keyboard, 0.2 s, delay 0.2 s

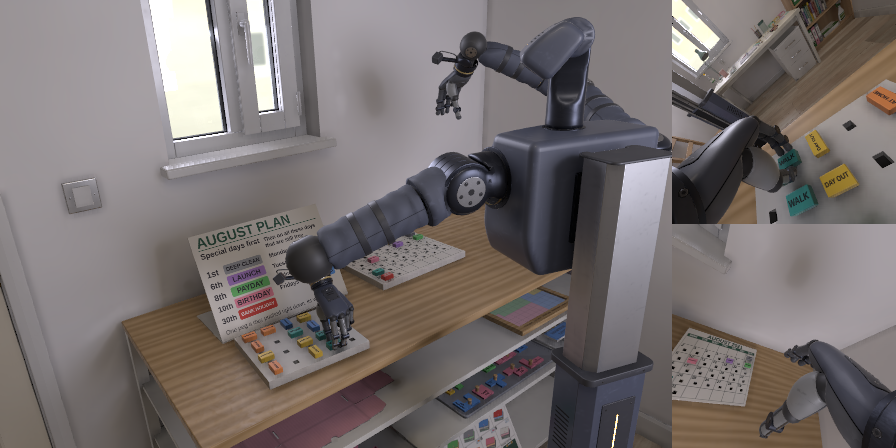R 333 229 1572, 0 100 0, -29 0 96, 96, tips 15 -12 123, 21 106 124, 4 106 125, -13 107 122, -28 104 102. L -49 703 1087, 4 100 -6, -53 7 85, 22, tips 15 -28 125, 24 -65 126, 6 -66 125, -10 -40 66, -21 -39 60. Base. Camera 745, -2 34 94, 100 6 0

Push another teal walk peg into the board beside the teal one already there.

L> x20 thumb 2 -17 -6 index -2 9 -2 middle 0 8 -2 ring 0 0 -3 little 1 0 -3
